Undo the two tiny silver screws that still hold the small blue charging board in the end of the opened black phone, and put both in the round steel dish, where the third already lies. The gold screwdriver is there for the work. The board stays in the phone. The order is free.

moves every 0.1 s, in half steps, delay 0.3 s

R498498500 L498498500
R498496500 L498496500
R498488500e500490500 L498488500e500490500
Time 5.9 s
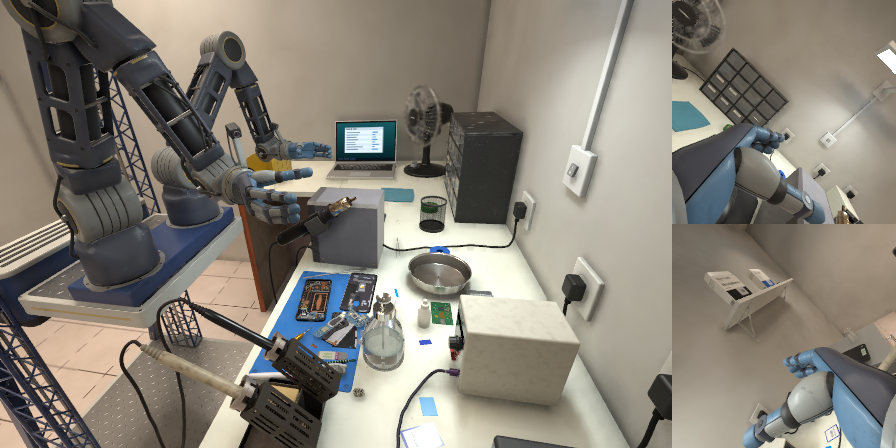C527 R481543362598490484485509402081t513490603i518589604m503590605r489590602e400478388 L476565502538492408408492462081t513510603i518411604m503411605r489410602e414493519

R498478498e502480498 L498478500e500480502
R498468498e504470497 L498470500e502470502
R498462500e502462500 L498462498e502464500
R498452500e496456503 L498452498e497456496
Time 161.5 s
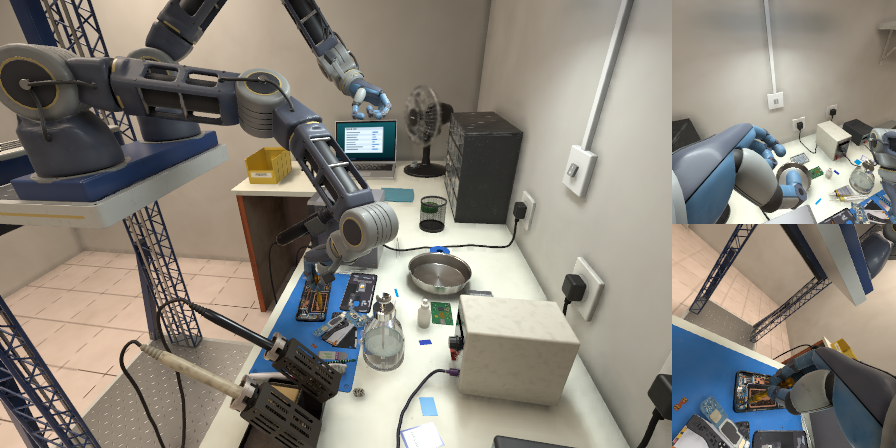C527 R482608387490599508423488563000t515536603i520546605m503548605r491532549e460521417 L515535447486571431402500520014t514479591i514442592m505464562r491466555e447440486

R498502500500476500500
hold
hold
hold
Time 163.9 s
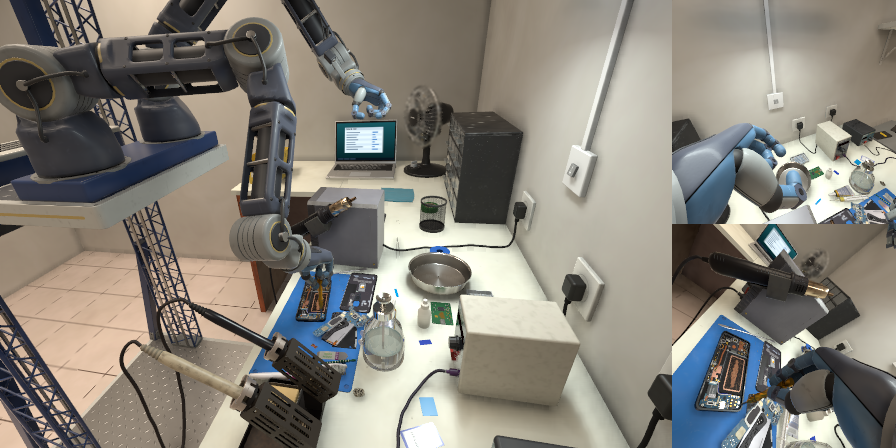C527 R481607387508599508576489564000t515536603i520546605m503548605r491532549e462499413 L515535447486571431402500520014t514479591i514442592m505464562r491466555e447440486

R498498502498606498500e485472561
R500498502498606498500
R500498502498606500500e472484587
R502498502498602500500e457502623
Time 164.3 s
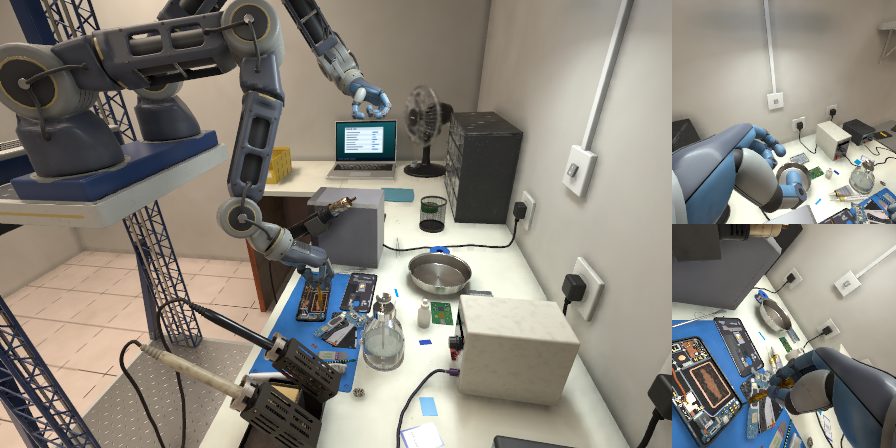C527 R481607388511599500599489490000t515536603i520546605m503548605r491532549e460491421 L515535447486571431402500520014t514479591i514442592m505464562r491466555e447440486

R503498504498588500500e446526633
R505498503498572498500
R504498501498564498500
R504498501500560500500
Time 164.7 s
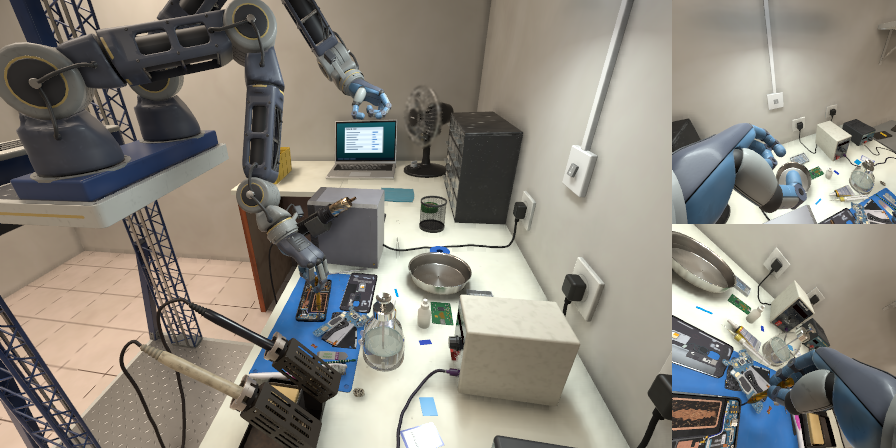C527 R480607388508599492566489425000t514536603i520546605m503548605r491532549e452491444 L515535447486571431402500520014t514479591i514442592m505464562r491466555e447440486

R507498505500556498500e409626608
R509498507500552498500e429614567
R504496501498554500500e469574521
R500498500500560500500 L498498498
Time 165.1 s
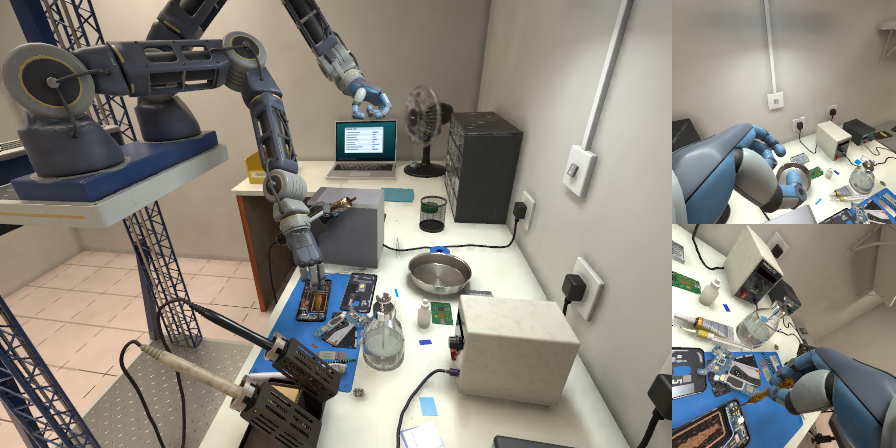C527 R481607388504599491530490405000t514536603i520546605m503548605r491532549e441501461 L515535447486571431402500520014t514479591i514442592m505464562r491466555e447440486

R500496498500568500500
R500498498500566502500
R500498498498552502500
R498498498500532500500
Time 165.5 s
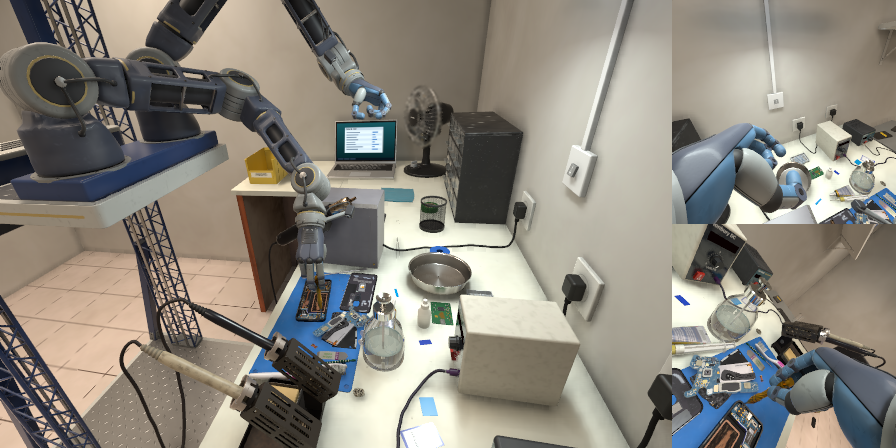C527 R482607388500599489481489402000t515536603i520546605m503548605r491532549e433521467 L515535447486571431402500520014t514479591i514442592m505464562r491466555e447440486

R498500500500514500500
hold
hold
R498500498
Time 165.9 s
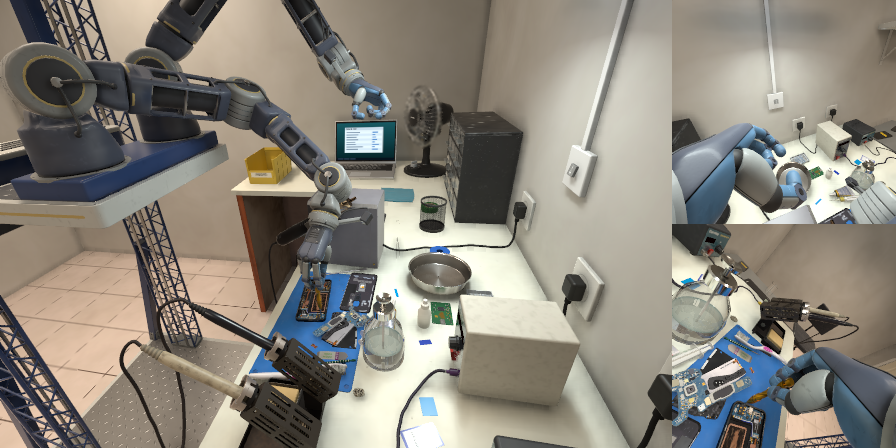C527 R482607388496599489456489411000t515536603i520546605m503548605r491532549e437523463 L515535447486571431402500520014t514479591i514442592m505464562r491466555e447440486

hold
hold
hold
hold
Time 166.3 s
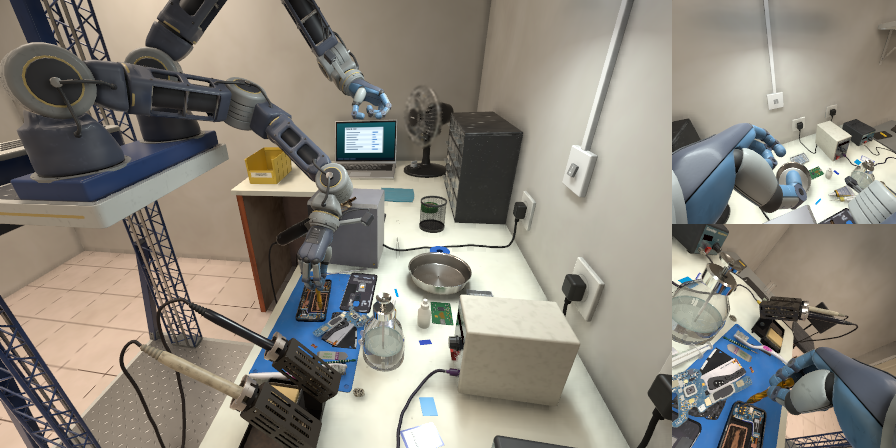C527 R482607388496599489456488411000t515536603i520546605m503548605r491532549e437524462 L515535447486571431402500520014t514479591i514442592m505464562r491466555e447440486

hold
R498500498
hold
R498502500
R498502500
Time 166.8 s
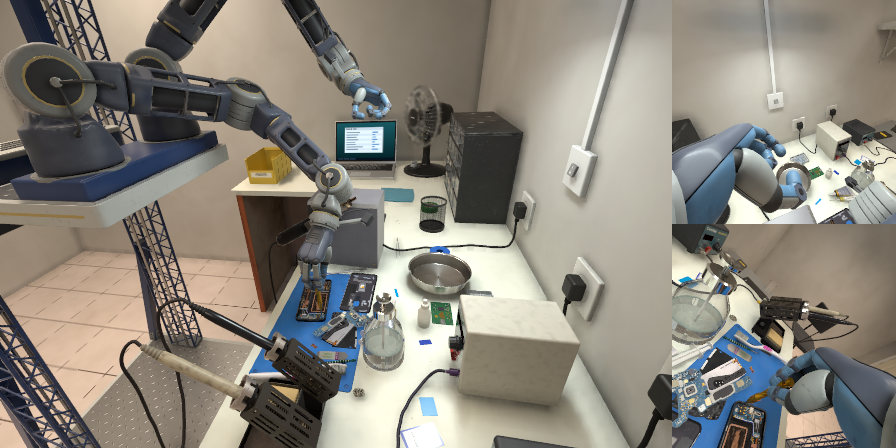C527 R482607388496599489456488411000t515536603i520546605m503548605r491532549e438524462 L515535447486571431402500520014t514479591i514442592m505464562r491466555e447440486

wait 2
R498502500
R500502500500500502500
hold
R500502500500500502500
R500502502500500502500
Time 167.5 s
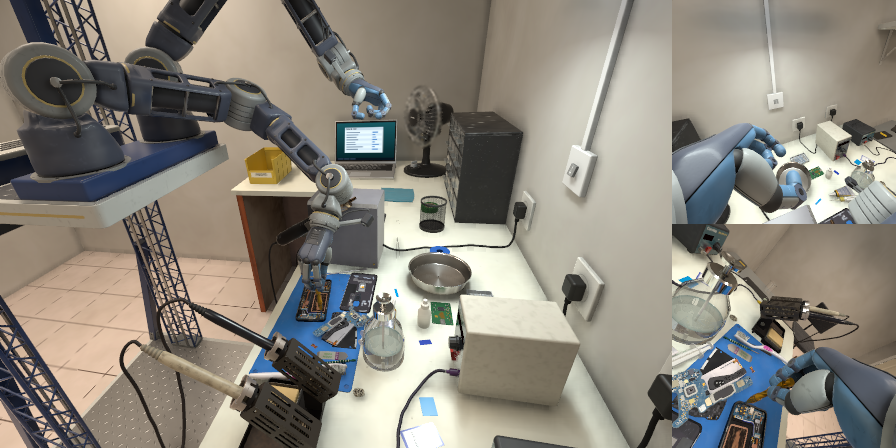C527 R482608388495599489456488411000t515536603i520546605m503548605r491532549e438524462 L515535447486571431402500520014t514479591i514442592m505464562r491466555e447440486

R500502500500500502500
R498502500
hold
hold
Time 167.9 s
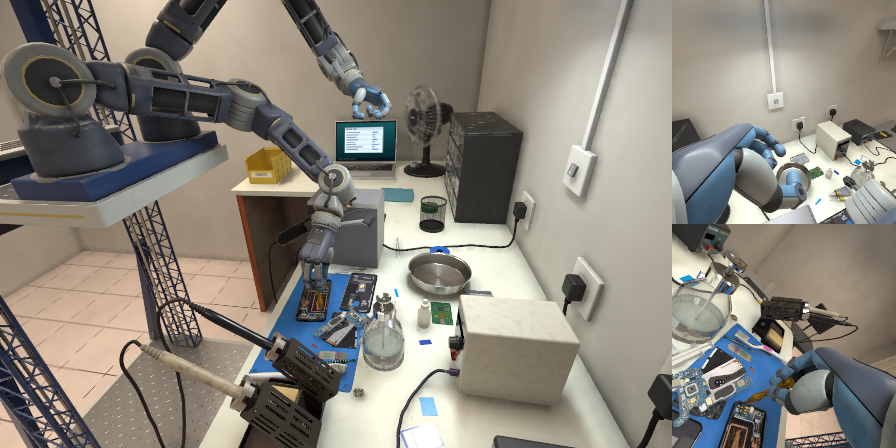C527 R482608388494599489456487411000t515536603i520546605m503548605r491532549e438524461 L515535447486571431402500520014t514479591i514442592m505464562r491466555e447440486

hold
R498498500
R498496500
R496496499
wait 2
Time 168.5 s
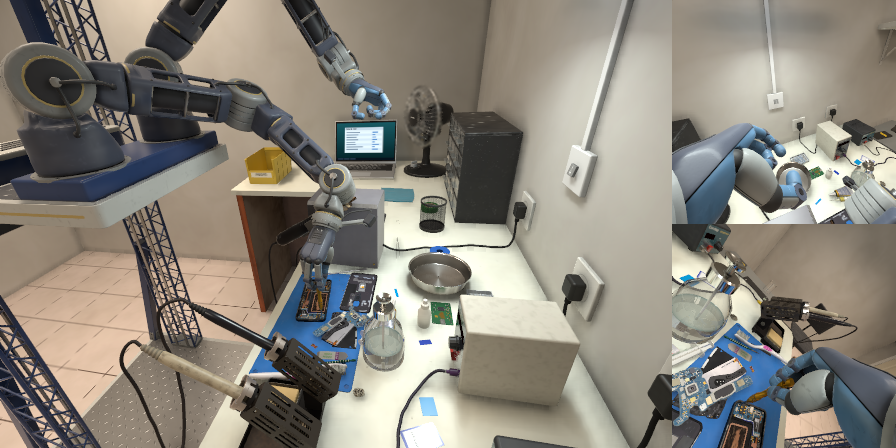C527 R482607388493599489456487411000t515536603i520546605m503548605r491532549e438524461 L515535447486571431402500520014t514479591i514442592m505464562r491466555e447440486

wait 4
R498500498
hold
R498502500
R500502500
hold
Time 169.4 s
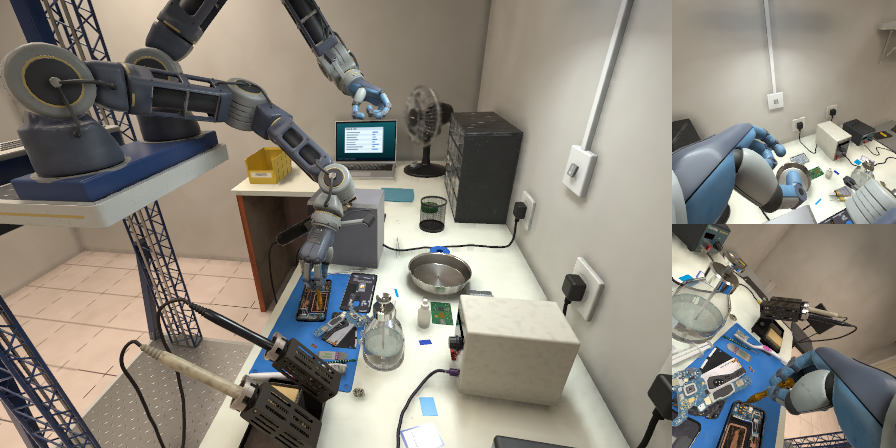C527 R482607388493599489456487411000t515536603i520546605m503548605r491532549e438524461 L515535447486571431402500520014t514479591i514442592m505464562r491466555e447440486

hold
hold
R496500501500484500500
R496502501500464500500
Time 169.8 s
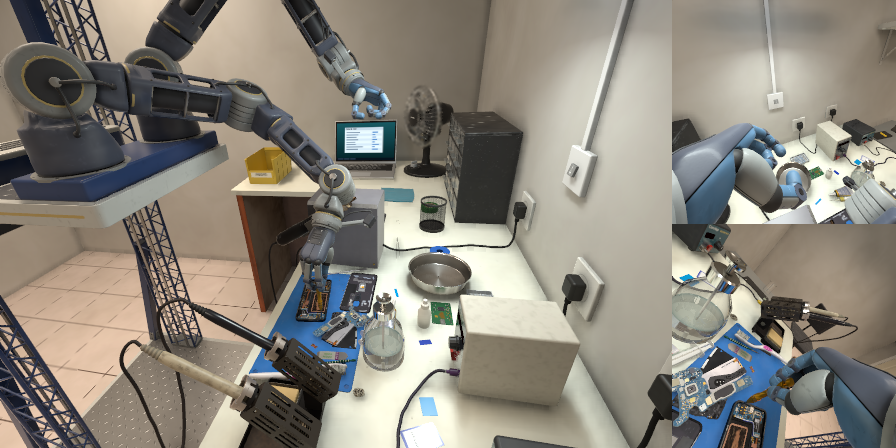C527 R482608388493599489456487411000t515536603i520546605m503548605r491532549e438525461 L515535447486571431402500520014t514479591i514442592m505464562r491466555e447440486

R494502503500442500500
R494502503500426500500
R494502503500424500500
R494502501500430500500
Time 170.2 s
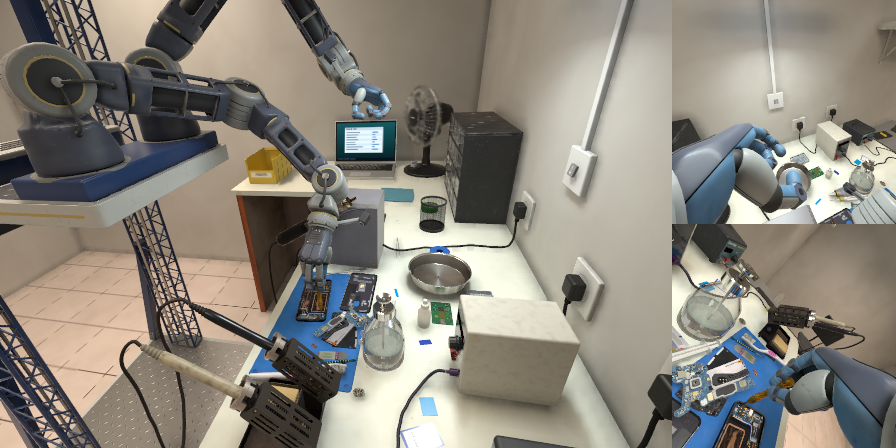C527 R482608388496599487479487403000t515536603i520546605m503548605r491532549e434523466 L515535447486571431402500520014t514479591i514442592m505464562r491466555e447440486

R492502499500432500500
R492502499500434500500e573394429 Le500500502
R494502501500436500500e577404406
R496500501500436498500
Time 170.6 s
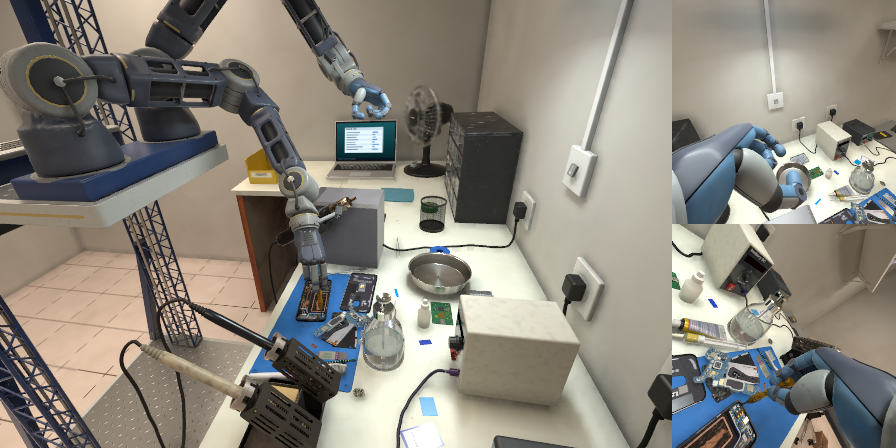C527 R482608388502599487526487404000t515536603i520546605m503548605r491532549e433514469 L515535447486571431402500520014t514479591i514442592m505464562r491466555e447440486

R496500501502426498500
R494500501502410500500
R494502501502398500500e539522424
R492502499502396500500
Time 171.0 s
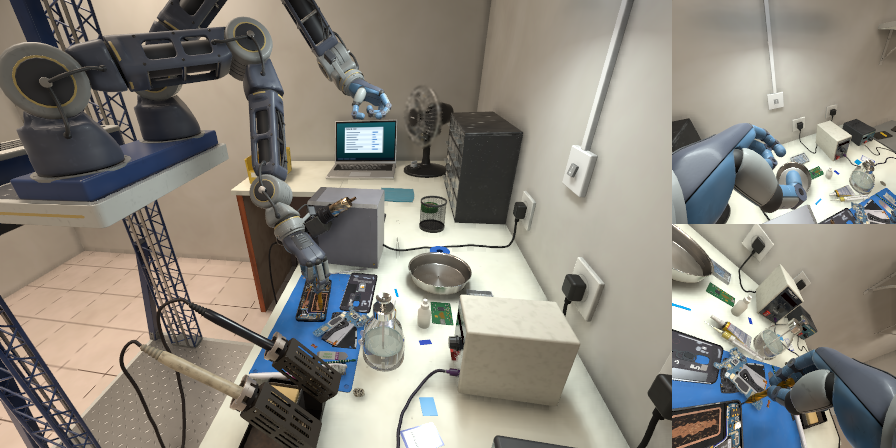C527 R481608388508599489567486428000t515536603i520546605m503548605r491532549e448496452 L515535447486571431402500520014t514479591i514442592m505464562r491466555e447440486

R492502499502396502500
R493502497502396502500e522552442
R495502495502396500500
R495502495502396500500e510562458
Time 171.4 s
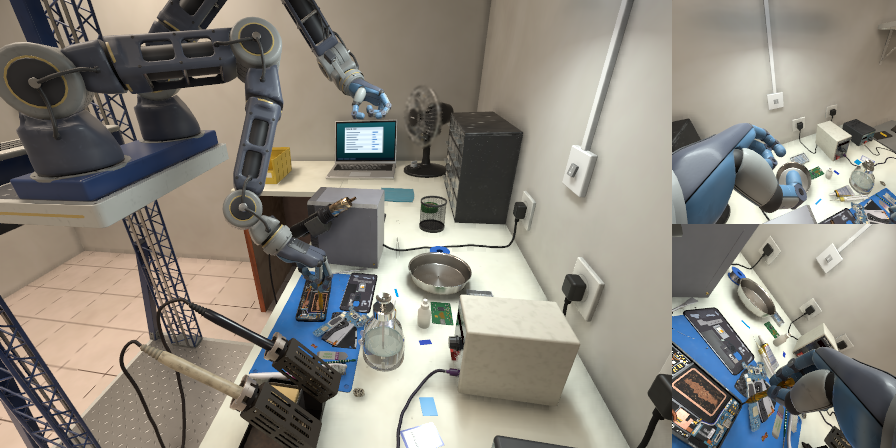C527 R481608388513599498599487501000t515536603i520546605m503548605r491532549e457500432 L515535447486571431402500520014t514479591i514442592m505464562r491466555e447440486

R497502494500396500500
R497502494500396500500e502558469
R497502496500396502500e503546463
R500502498500396502500e504524461
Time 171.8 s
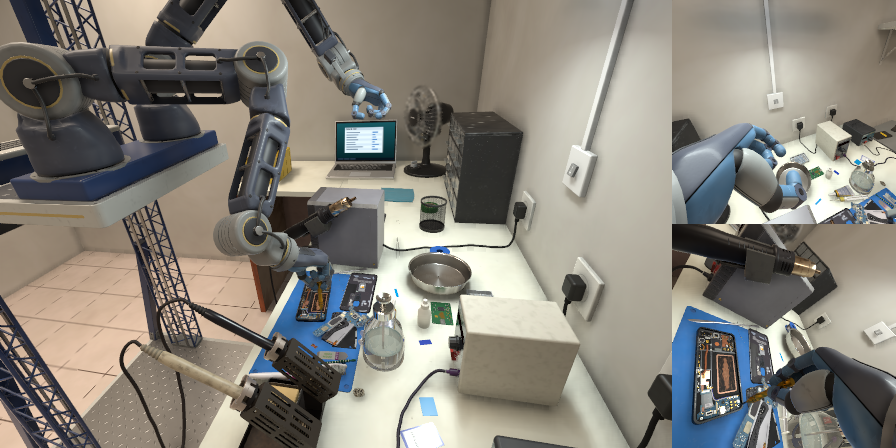C527 R481608387511599508570487570000t515536603i520546605m503548605r491532549e460512424 L515535447486571431402500520014t514479591i514442592m505464562r491466555e447440486

R501502496500396500500e506510457
R501502496500396500500e505504463
R502502498500396500500e503508475
R504500499500396500500
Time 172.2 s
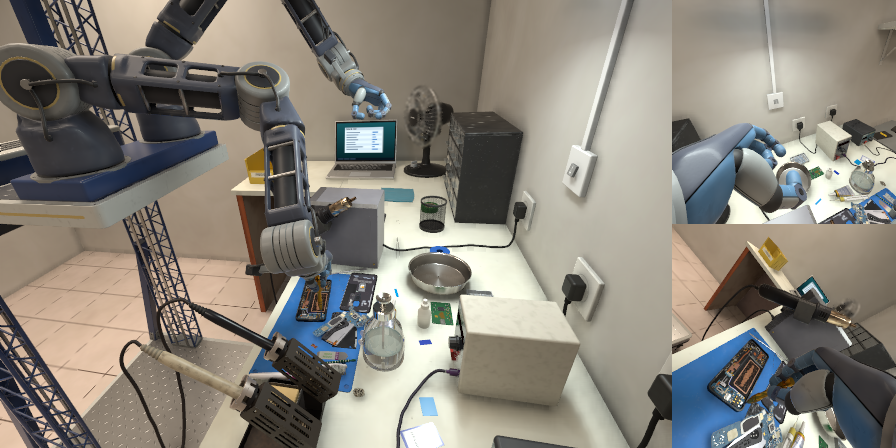C527 R481608387503599513511487598000t515536603i520546605m503548605r491532549e460517418 L515535447486571431402500520014t514479591i514442592m505464562r491466555e447440486

R504500501500394500500
R502502502500394500500
R503502504500396500500
R501502504500396500500
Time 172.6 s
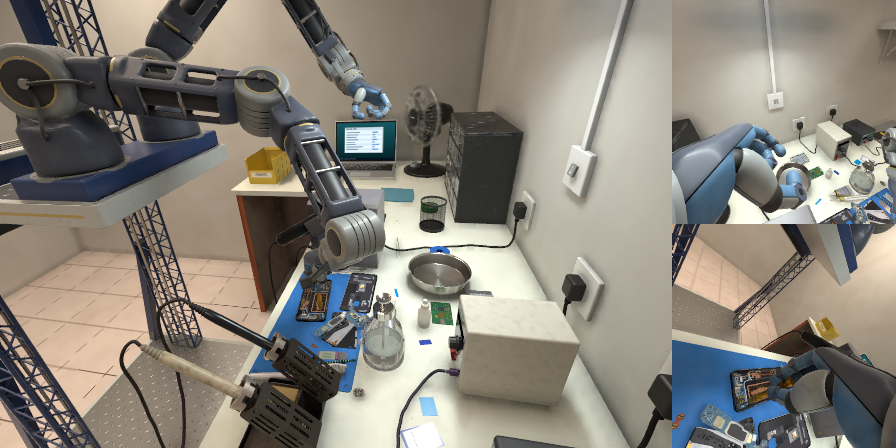C527 R481608386493599511439487578000t515536603i520546605m503548605r491532549e461519414 L515535447486571431402500520014t514479591i514442592m505464562r491466555e447440486

R501502506500404500500
R501502506500416500500
R501500504500434498500
R498500502500450500500
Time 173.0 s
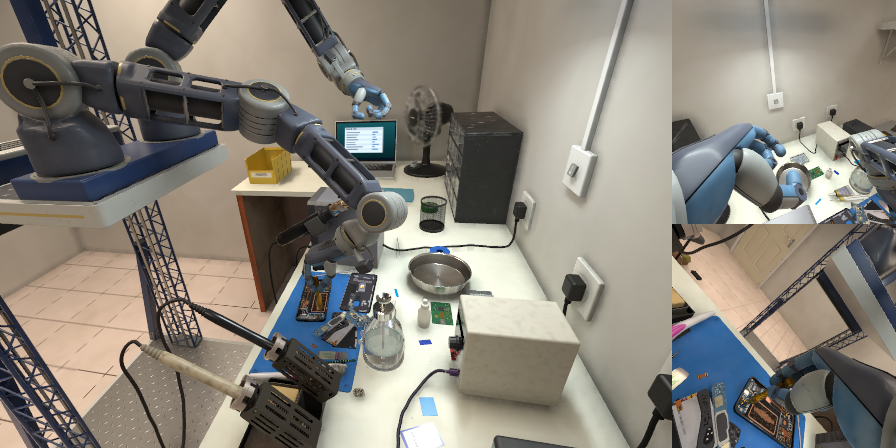C527 R482608387487599504402487514000t515536603i520546605m503548605r491532549e458524424 L515535447486571431402500520014t514479591i514442592m505464562r491466555e447440486

R498502502498468500500
hold
hold
hold
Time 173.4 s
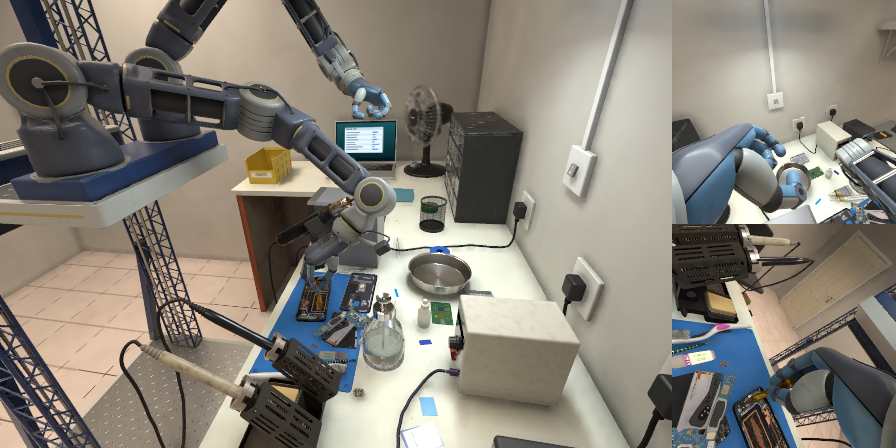C527 R482608387487599498405487471000t515536603i520546605m503548605r491532549e453526437 L515535447486571431402500520014t514479591i514442592m505464562r491466555e447440486

Re503494495
Re509480491
Re514470484
Re514468482
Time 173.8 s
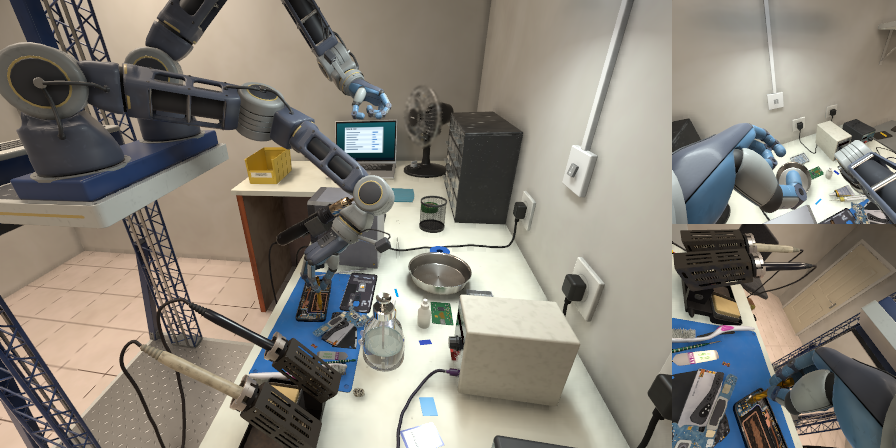C527 R482608387487599497406486468000t515536603i520546605m503548605r491532549e453525438 L515535447486571431402500520014t514479591i514442592m505464562r491466555e447440486

R498500500e512468482
R498498500
R496494501
R498492500
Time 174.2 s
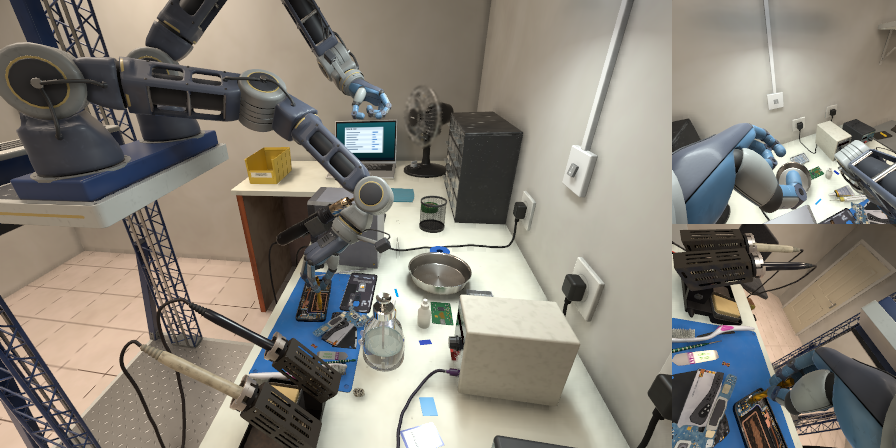C527 R482608387487599497406487468000t515536603i520546605m503548605r491532549e455519435 L515535447486571431402500520014t514479591i514442592m505464562r491466555e447440486

R498492500500504500500
R498494498500520500500
R497496496502540500500
R497498494502564500500
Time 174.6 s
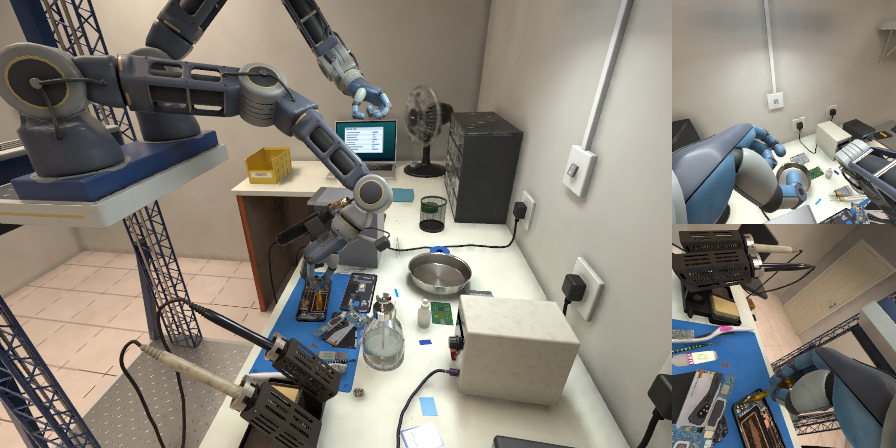C527 R482607387487599497406487468000t515536603i520546605m503548605r491532549e456517435 L515535447486571431402500520014t514479591i514442592m505464562r491466555e447440486

R495498497500582500500
R493498495500596500500e520484414
R493498495500606500500
R493498495500610500500
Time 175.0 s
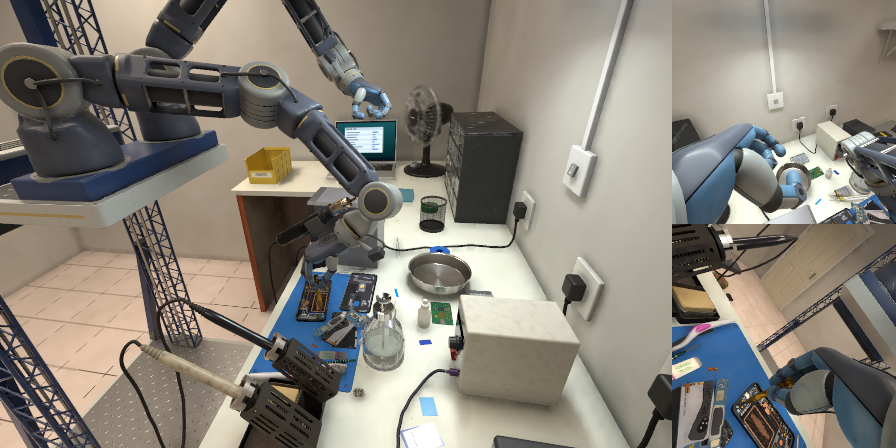C527 R482607387487599502401487504000t515536603i520546605m503548605r491532549e458517426 L515535447486571431402500520014t514479591i514442592m505464562r491466555e447440486

R492498499502610500500
R492496499502610498500
R492498499500610500500
R492498501500610500500e501456476
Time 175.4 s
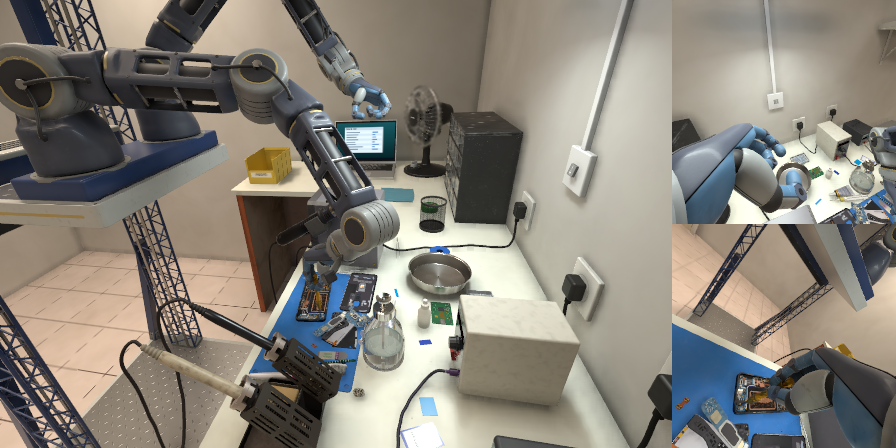C527 R481607386493599511442487580000t515536603i520546605m503548605r491532549e462510407 L515535447486571431402500520014t514479591i514442592m505464562r491466555e447440486

R494498503500608500500e498454488
R495498505500608500500
R495496505500610498500e497458492
R495498505500610498500
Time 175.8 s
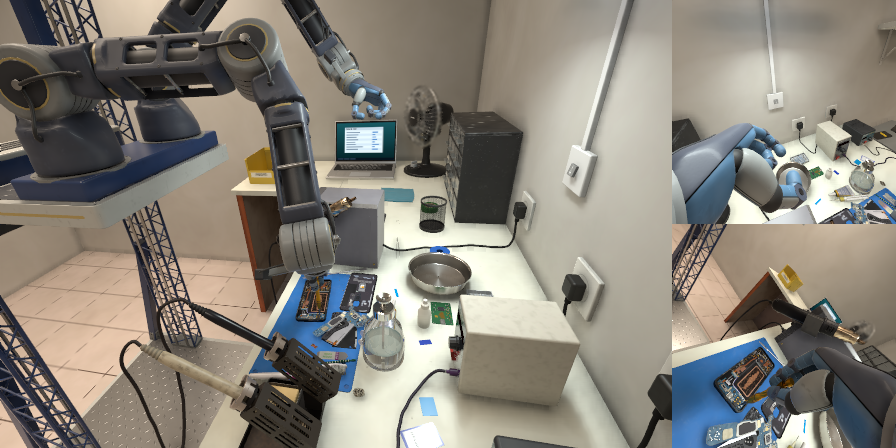C527 R480607387502599513510487599000t515536603i520546605m503548605r491532549e463502402 L515535447486571431402500520014t514479591i514442592m505464562r491466555e447440486

R499498506500608500500e496466517
R499498506500606500500
R501496506498604498500e495478547
R500498502498602500500e491490580
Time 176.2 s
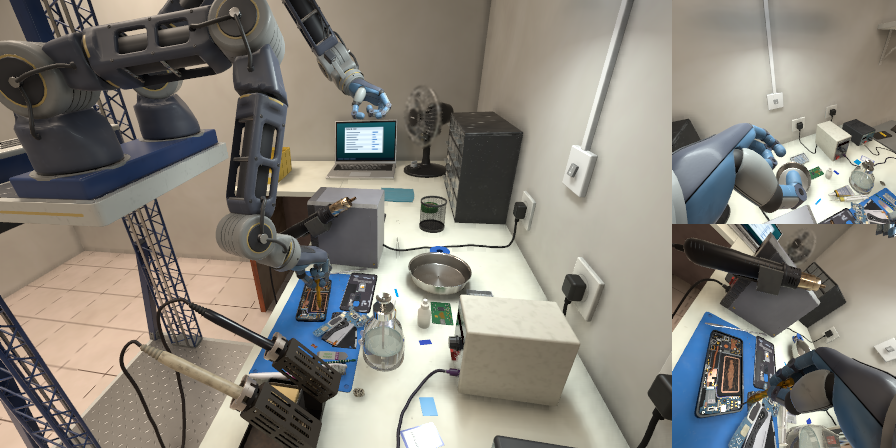C527 R480607388512599506585487551000t514536603i520546605m503548605r491532549e462491402 L515535447486571431402500520014t514479591i514442592m505464562r491466555e447440486

R500500502498602500500e482502630
R505498503498602500500e465512665
R507496503498604498500e445520680
R507496503497592496500e436534659
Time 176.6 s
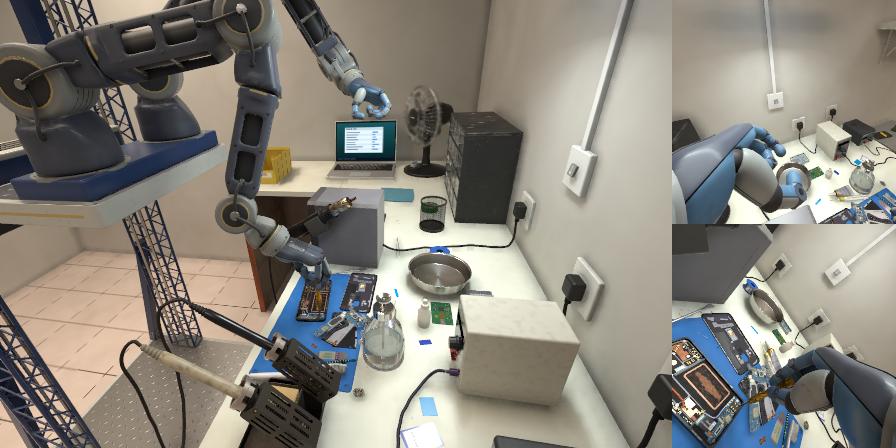C527 R480607388512599496596488477000t514536603i520546605m503548605r491532549e460488419 L515535447486571431402500520014t514479591i514442592m505464562r491466555e447440486

R507496503498572498500
R506496501498560498500
R506498501498558498500
R507500503500556500500e409620610
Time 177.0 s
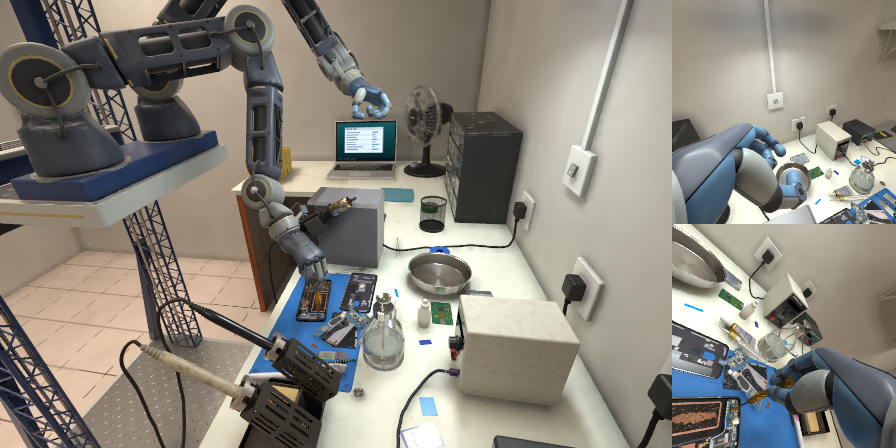C527 R480607388507599490565487425000t514536603i520546605m503548605r491532549e451491445 L515535447486571431402500520014t514479591i514442592m505464562r491466555e447440486

R509498507502554500500e422618574
R506496501498554500500e456586531
R502496500498556500500e493550497
R502496498498564500500
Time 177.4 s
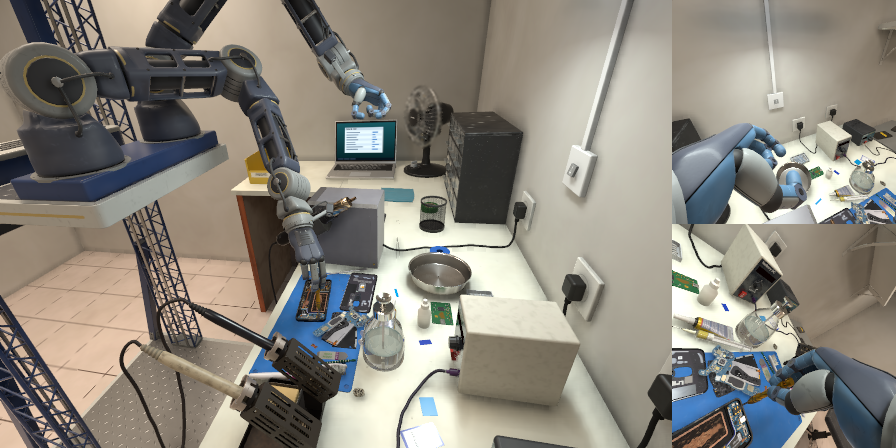C527 R481607389502599488528488405000t514536603i520546605m503548605r491532549e436507466 L515535447486571431402500520014t514479591i514442592m505464562r491466555e447440486

R501498496500570500500
R499498496500562500500
R499498496500546500500
R498500498500524500500
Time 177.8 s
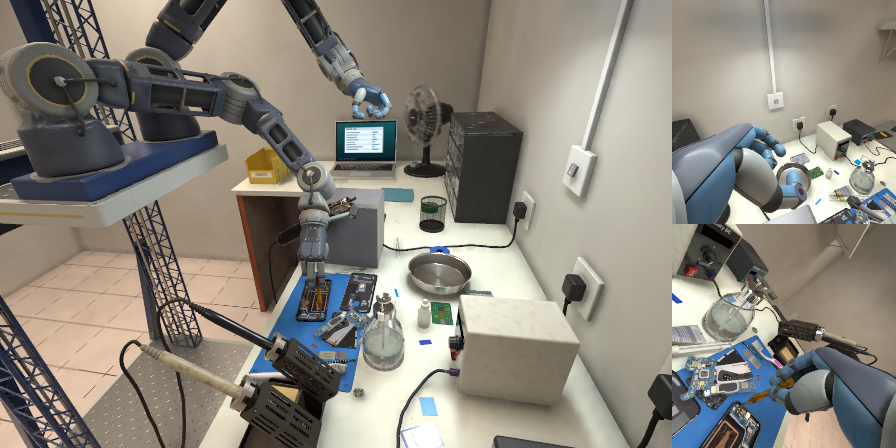C527 R482606389496599488477487404000t514536603i520546605m503548605r491532549e434523466 L515535447486571431402500520014t514479591i514442592m505464562r491466555e447440486

R498500498500508500500
R498500500
hold
R498500500
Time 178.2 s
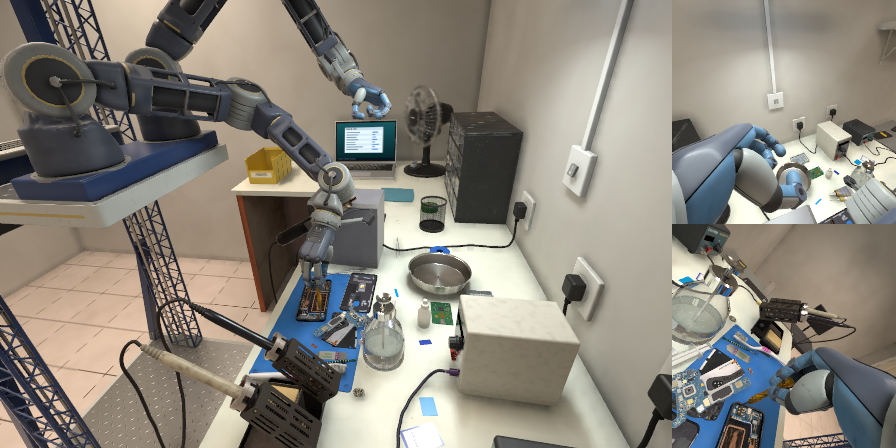C527 R482607388493599488457487411000t514536603i520546605m503548605r491532549e438524462 L515535447486571431402500520014t514479591i514442592m505464562r491466555e447440486

hold
R498500500
hold
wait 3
R498500498
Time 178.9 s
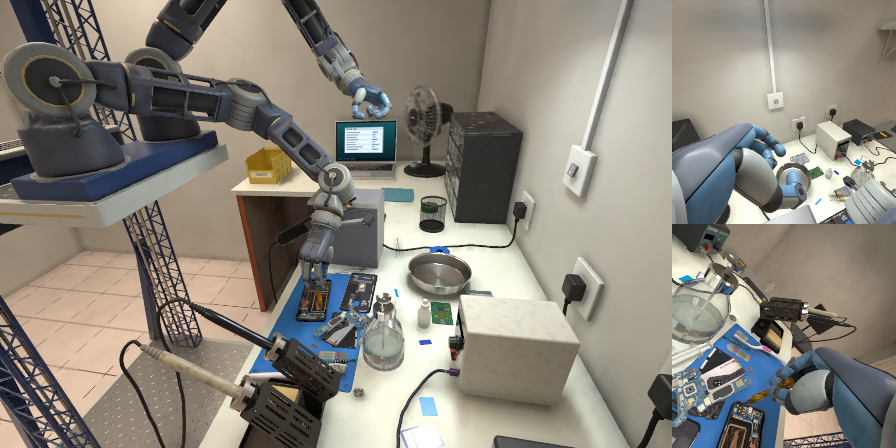C527 R482607388493599488456487411000t514536603i520546605m503548605r491532549e438524461 L515535447486571431402500520014t514479591i514442592m505464562r491466555e447440486

hold
R498500498
hold
R498502498
hold
R498500500
